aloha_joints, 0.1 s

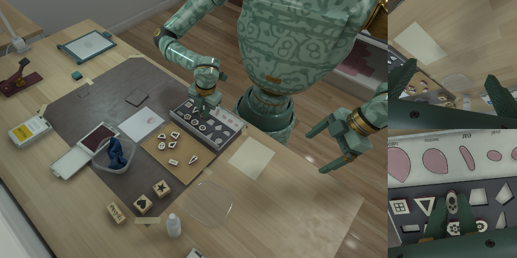R joints 40 41 -53 125 98 -131 119, 372 -184 25, 0 0 -100, 13 99 0, 16. L joints 81 61 -71 123 108 -85 24, 467 196 177, 21 -36 -91, 86 50 0, 100. Torso joints 271. Base. Camera 951 60 753, -54 -26 -80, -46 89 2
[1.411, 1.070, -1.246, 2.138, 1.880, -1.485, 0.420, 0.91, 0.705, 0.715, -0.924, 2.176, 1.702, -2.292, 2.077, 0.14, 0.271, 0.000, 0.000, 0.000]

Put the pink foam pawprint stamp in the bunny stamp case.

[1.412, 1.068, -1.247, 2.135, 1.880, -1.485, 0.419, 0.91, 0.674, 0.709, -0.913, 2.162, 1.650, -2.265, 2.037, 0.08, 0.271, 0.000, 0.000, 0.000]
